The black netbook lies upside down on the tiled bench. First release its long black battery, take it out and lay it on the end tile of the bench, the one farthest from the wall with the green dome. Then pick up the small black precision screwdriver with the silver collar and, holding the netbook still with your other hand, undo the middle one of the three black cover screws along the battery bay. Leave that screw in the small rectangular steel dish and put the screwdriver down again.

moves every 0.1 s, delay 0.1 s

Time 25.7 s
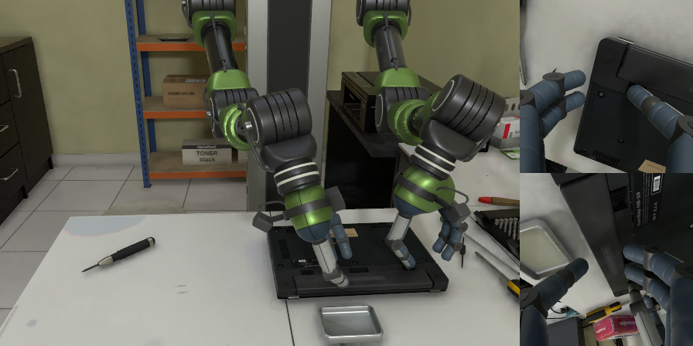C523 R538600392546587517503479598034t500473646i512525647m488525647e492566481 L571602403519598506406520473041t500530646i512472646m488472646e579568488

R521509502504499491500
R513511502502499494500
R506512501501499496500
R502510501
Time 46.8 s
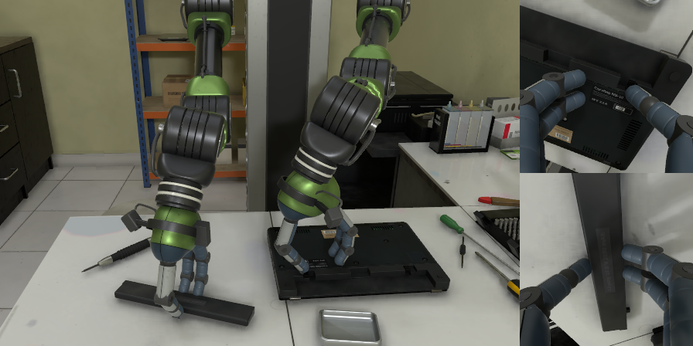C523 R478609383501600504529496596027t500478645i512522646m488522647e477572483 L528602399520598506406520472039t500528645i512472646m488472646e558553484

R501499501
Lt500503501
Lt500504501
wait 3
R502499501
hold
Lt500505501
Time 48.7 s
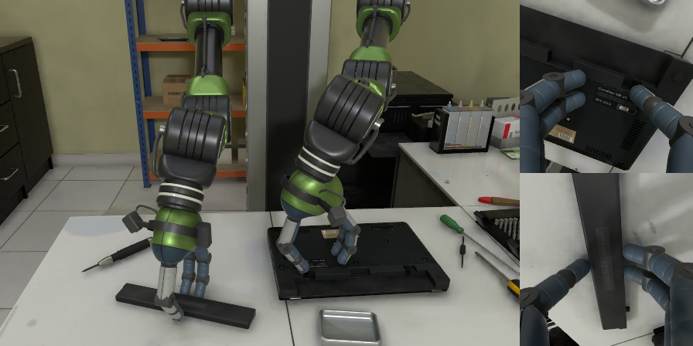C523 R478609383501600503529496596033t500475645i512525646m488525647e477571482 L530601400519598505406520472044t500533646i512472646m488472646e559554485

R501489501 L511503503t500499500
R501482501 L508502502t500499500
R501476501 L505500502
R501474501 L504497502t500497500
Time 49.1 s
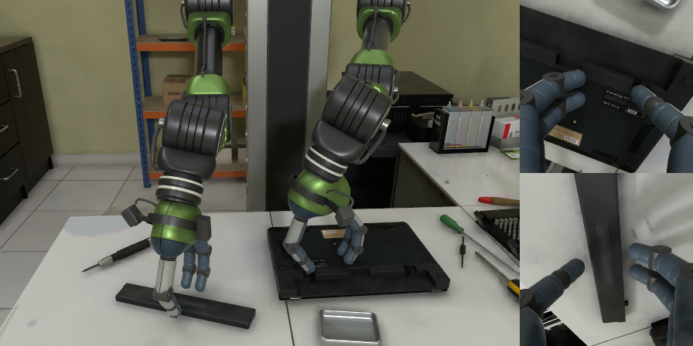C523 R478605383501600503529496596043t500470645i512530647m488530647e477571482 L532602400519598505406520472044t500533646i512472646m488472646e560555485

R501477501 L505491502t500496500
R501483501 L507483502t500495500
R501489502 L511474503t500494499
L514469503t500498499
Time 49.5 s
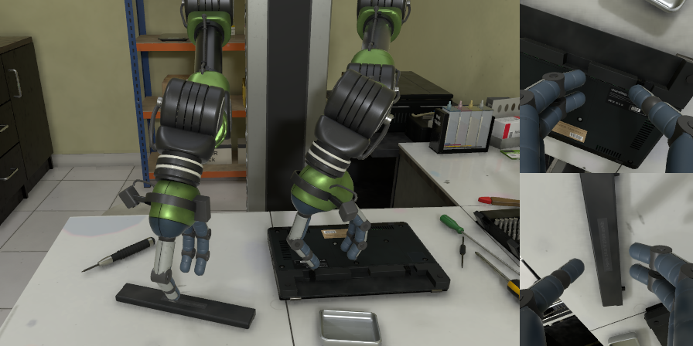C523 R479599383501600503529496596043t500469645i512530647m488530647e477569481 L533599400520598506406521472041t500530646i512472646m488472646e560555485

L514471503
R500499501 L512477502
L507487502
hold
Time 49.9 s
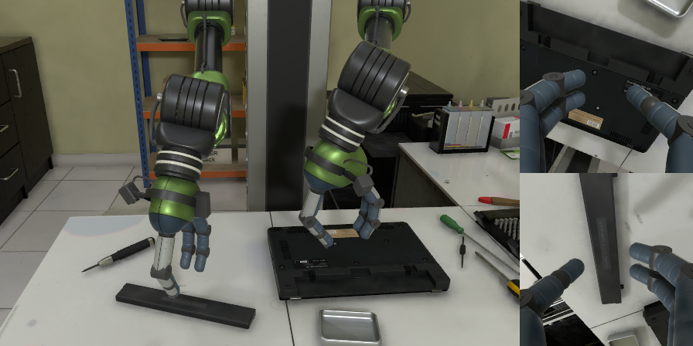C523 R479598383501600504529496596043t500469645i512530647m488530647e477568480 L537590400520598506406521472040t500529645i512472646m488472646e562554484

L501498502
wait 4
L502499502
hold
hold
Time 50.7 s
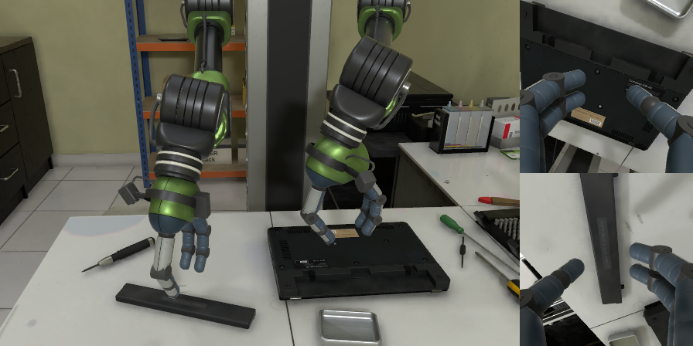C523 R479598383501600504529496596043t500469645i512530647m488530647e477568480 L538589401520598506406521472040t500529645i512472646m488472646e562554484

hold
hold
R502498501499503497500i500499500m500499500 L502499498498504499500t500496500i500505500m500505500
R505497500498508493500t500505499i500495499m500495499 L504499493495509498500
R509496498497515487500t500503501i500497500m500496500 L506498485491518495500t500496500
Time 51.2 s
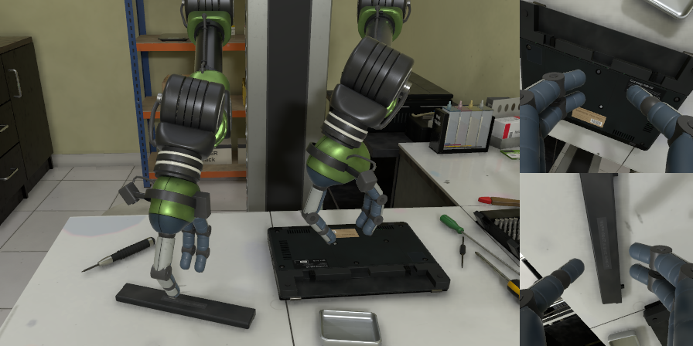C523 R479598383503600503530496595043t500470645i512530647m488530647e477568480 L538589400521598505406521474037t500527645i512474646m488474646e562554484

R514495497497521481500t500504499i500496499m500496499 L508496479487526493500t500497500
R517493495496529475500t500511497i500491498m500491498 L508494471482535491500t500491498i500506499m500506499
R519491493496535469500t500503500i500498500m500498500 L508492466479543489500t500498500i500502500m500502500
R518488490496539466500t500507499i500495499m500494499 L504490464477548487500t500494498i500506499m500506499
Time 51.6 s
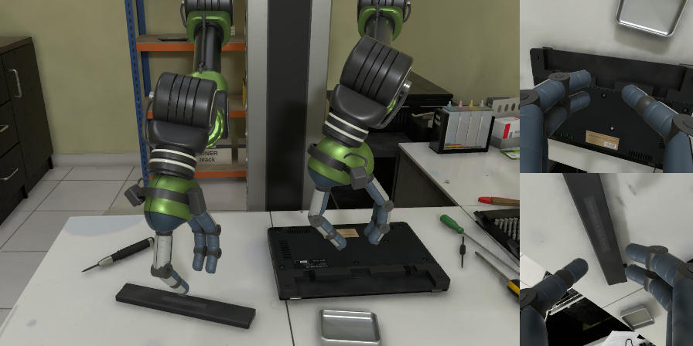C523 R483597382521598498548492587032t500475644i512525646m488525646e476569480 L541588393526596487403526495028t500523645i512477646m488477646e562553483

R515486488496541464500t500495502i500503501m500503501 L500488464477551486500t500504501i500498500m500498500
R510483486497542464500i500503501m500503501 L494487467477552486500i500498501m500498501
R505480484498543464500 L490486470478552486500i500497501m500497501
R500477483499543464500 L485486475479552486500
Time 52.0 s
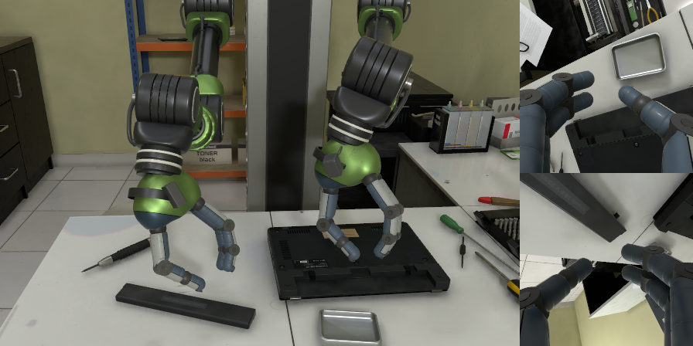C523 R489592377552582476575469559030t500476645i512523646m488523646e473571482 L541585380521583449419544538026t500522645i512479646m488479646e562553483

R495477483500543464500 L482486480480553485500
R488477483500543464500 L479487487481553485500
R483478484501543464500 L477488493482554485500
R477480486502543465500 L475490500483554485500
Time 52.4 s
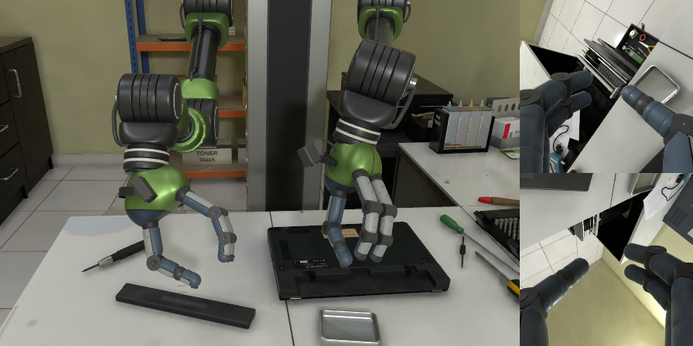C523 R488584370562554443573433515034t500474645i512525646m488525647e469575484 L534580371491565424466569564029t500524645i512478647m488478647e563554484

R473482488503543465500 L475492505484554484500
R468484491504544465500 L476495512485554484500
R465488495505544465500 L479498517486554484500
R461492499507544465500 L483501523488555484500
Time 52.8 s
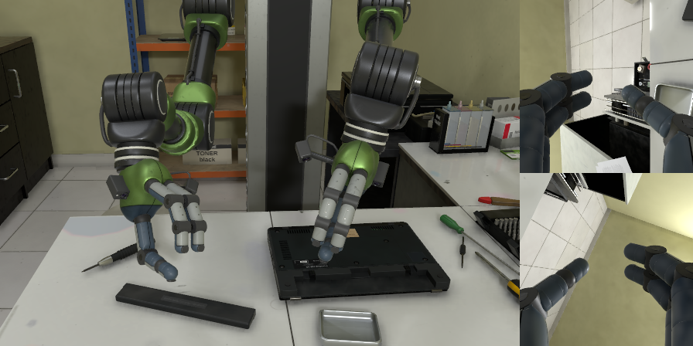C523 R478577365544535417539410482034t500474645i512525646m488525647e466578487 L524577372455556431519582554029t500524645i512478647m488478647e564554483

R460495503507543466500 L486503527489555483500
R459499507508543466500 L491505531490555483500
R459504512509543466500 L496508534490555483500
R460508517511543466500 L503510536491555483500
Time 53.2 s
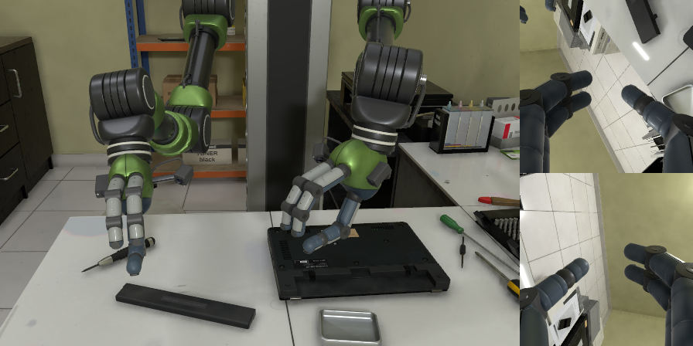C523 R466576364516532406495406467034t500474645i512525646m488525647e464579488 L519578380433560456555580524029t500524645i512478647m488478647e564553483

R462511522512543466500 L509511537492555483500
R465514527513543467500 L516511537494555483500
R468517531514543467500 L522511536495556483500
R474518535515543467500 L529511533496555483500
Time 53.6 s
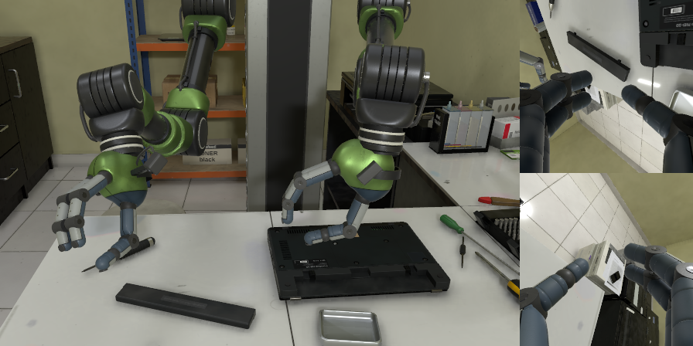C523 R451580371484544412444422471034t500474645i512525646m488525647e461582491 L521582392430571495570567475029t500524645i512478647m488478647e564552483

R478519539516543467500 L533510531497554483500
R484520542517543467500 L534509526498548484500
R489520545518542468500 L531507521498542486500
R496519547519541468500 L524504515499531490500
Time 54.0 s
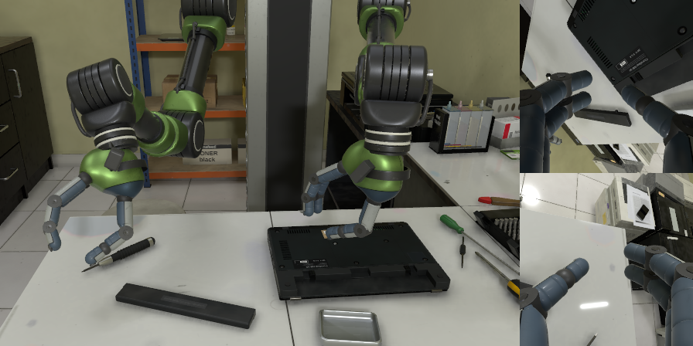C523 R443587383467568435411454496034t500474645i512525646m488525647e459583493 L531586403453583529553553434029t500524645i512478647m488478647e565551482

R500517549520541468500 L518503511499522493500
R506513550521541468500 L511501507500512496500
R511511549521539470500 L506500504500506498500
R513507544520535473500
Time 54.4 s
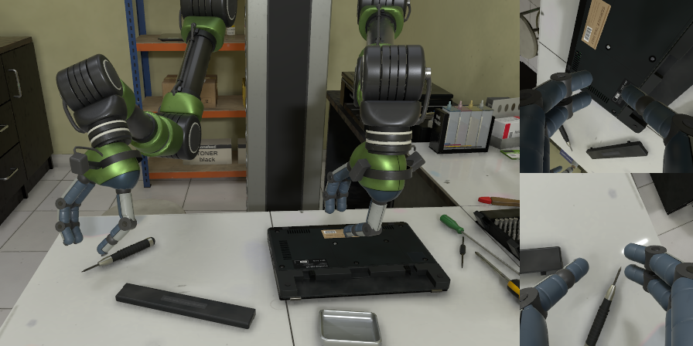C523 R442594400474591468407485534034t500474645i512525646m488525647e457585495 L538588408472587540535548420029t500524645i512478647m488478647e564552482

R514505537518530477500
R512502528514522482500
R509501520510515488500
R505500512505509493500
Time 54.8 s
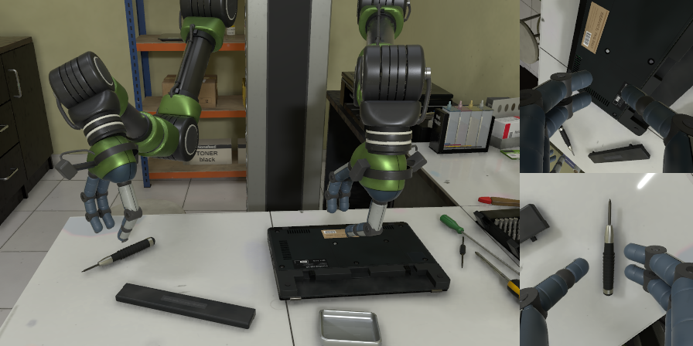C523 R446596413494600495423499564034t500474645i512525646m488525647e455587498 L539588408473587540534548419029t500524645i512478647m488478647e564551482

R503499506
hold
hold
hold
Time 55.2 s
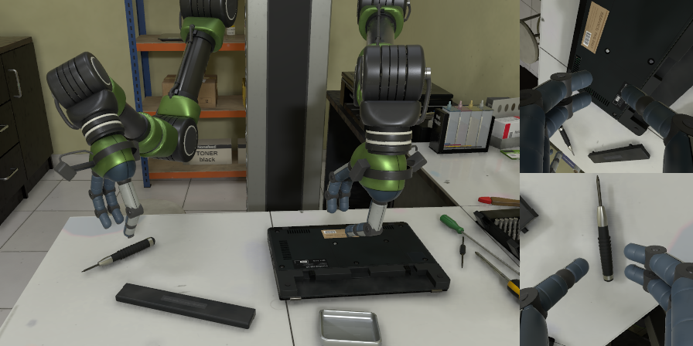C523 R447597416500600500428500570034t500474645i512525646m488525647e454588498 L539588408473587540534548419029t500524645i512478647m488478647e564551482

R501503500
R501507500
R501515500
R501520500
R501521501
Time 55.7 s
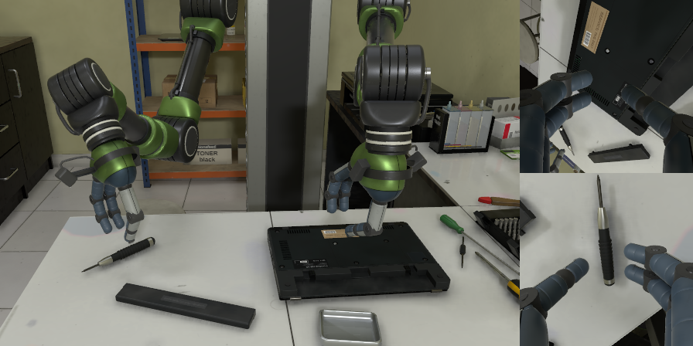C523 R447600416500600500428500569034t500474645i512525646m488525647e454589499 L539588408473587540534548419029t500524645i512478647m488478647e564551482

R501519501
R501516501
R501513501
R501510501
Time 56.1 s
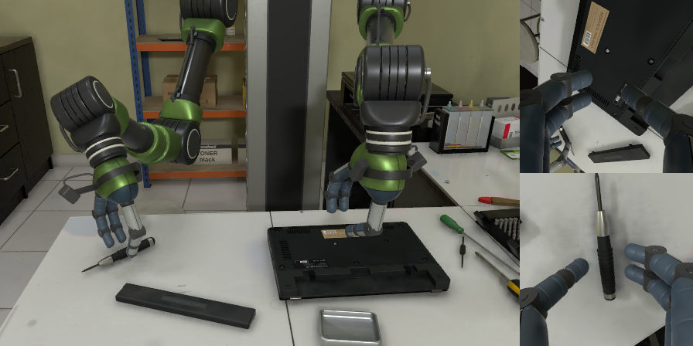C523 R447607416500600500428500569034t500474645i512525646m488525647e455591502 L539588408473587540534548419029t500524645i512478647m488478647e564551482

R501507501
hold
hold
hold
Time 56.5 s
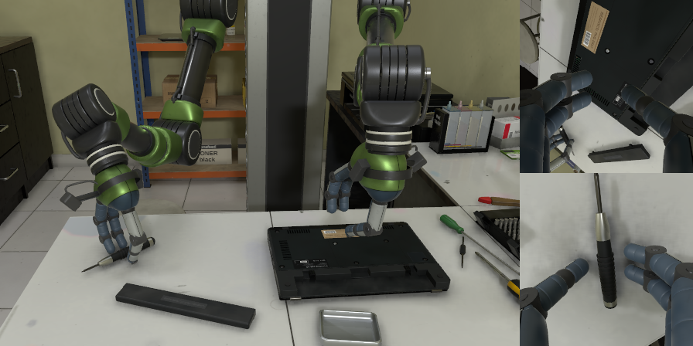C523 R448609416500600500428500569034t500474645i512525646m488525647e456592503 L539588408473587540534548419029t500524645i512478647m488478647e564551482

Rt500504500i500496500m500496500
Rt500511500i500488500m500488500
Rt500511500m500488500
Rt500501500i500499500m500498500
Rt500506498i500495498m500495498
Rt500511496i500491497m500491497
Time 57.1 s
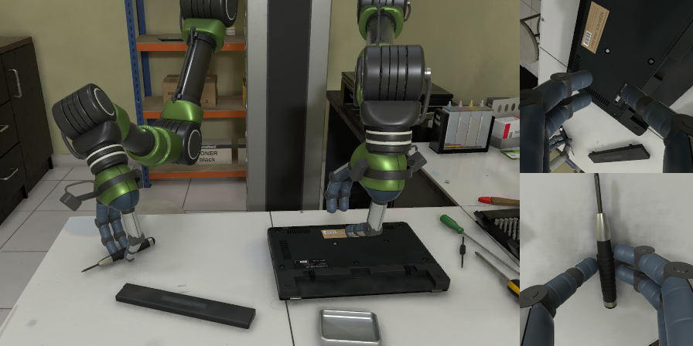C523 R448609416500600500428500569015t500483645i512516647m488516647e456592503 L539588408473587540534548419029t500524645i512478647m488478647e564551482

Rt500517494i500487496m500487496
Rt500513495
Rm500489496
hold
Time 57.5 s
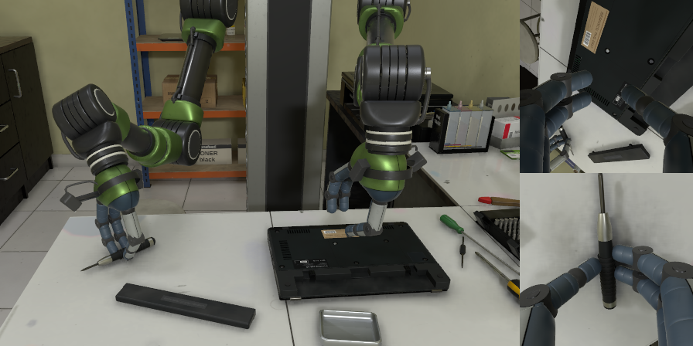C523 R448609416500600500428500569010t500487644i512514646m488514646e456592503 L539588408473587540534548419029t500524645i512478647m488478647e564551482

hold
R500498501 L501498502
R500494501e500493498 L501494502e500492499
R500488501e500487498 L501488502e500486499
R501481501e500480498 L501481501e500478499
R501475501e500475498 L501475501e500473499
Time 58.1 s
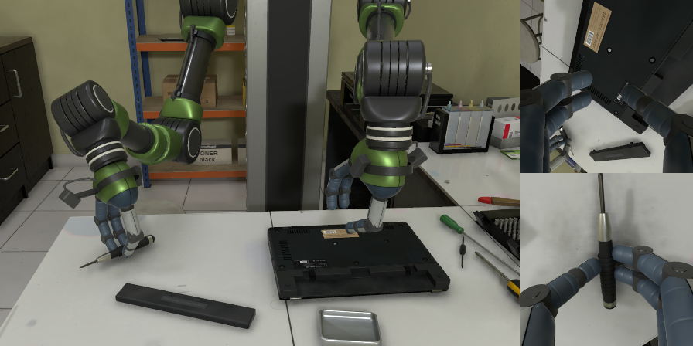C523 R447607416500600500428500569010t500487644i512514646m488514646e455591503 L539586408473587540534548419029t500524645i512478647m488478647e564550482

R501469501e500471497 L501470501e500469498
R501465501e499469496 L501466502e500467498
R501466501e500469497 L501468502e500468498
R501468501e500470497 L501468502e500468499
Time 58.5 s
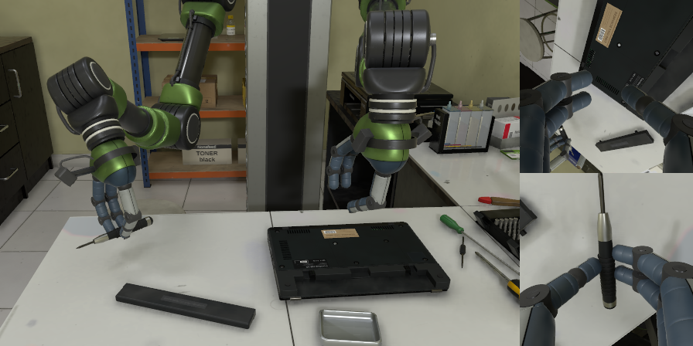C523 R447597416500600500428500569010t500487644i512514646m488514646e455582502 L539576408473587540534548419029t500524645i512478647m488478647e564541482

R501470501e500471498 L501470502e500469499
R501472501e500471498 L501472501e500469499
R501472501e500471498 L501473501e500470499
R501471501e500471498 L501472502e500470499
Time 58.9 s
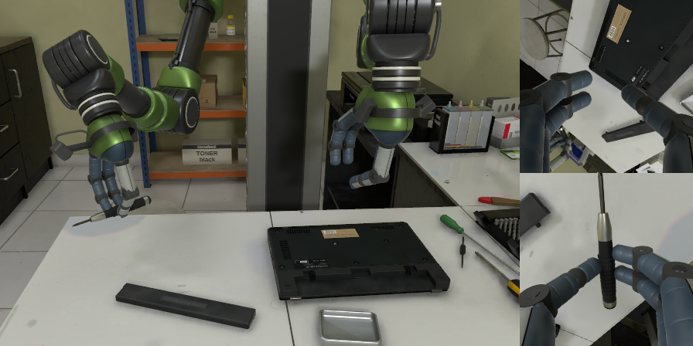C523 R447587416500600500428500569010t500487644i512514646m488514646e455573502 L539566408473587540534548419029t500524645i512478647m488478647e564532482

R501472502e500472498 L501473502e500470499
R501472502e500472498 L501472502e500470499
R501472502e500472498 L501473502e500470499
R501472501e500471498 L501472502e500470499
